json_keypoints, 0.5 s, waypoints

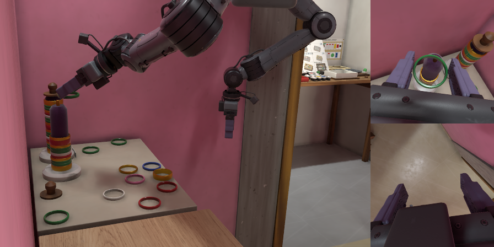R 80 -215 39, 0 0 -100, 0 -100 0, 94. L 521 236 265, 82 0 -57, 1 -100 0, 59. Base. Camera 28 1309 519, 14 -95 -29, -99 -15 3
{"right": {"points": [79.8, -214.7, 158.7, 79.9, -157.7, 38.7, 79.9, -271.7, 38.7]}, "left": {"points": [422.7, 235.2, 333.3, 521.5, 196.2, 264.9, 521.0, 275.2, 264.7]}, "base": [0.0, 0.0, 0.000]}

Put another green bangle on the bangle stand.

{"right": {"points": [79.8, -214.9, 158.8, 79.8, -157.9, 38.8, 79.8, -271.9, 38.8]}, "left": {"points": [460.1, 225.8, 326.5, 558.5, 188.8, 257.8, 558.3, 262.8, 257.5]}, "base": [-0.1, 0.1, 0.000]}
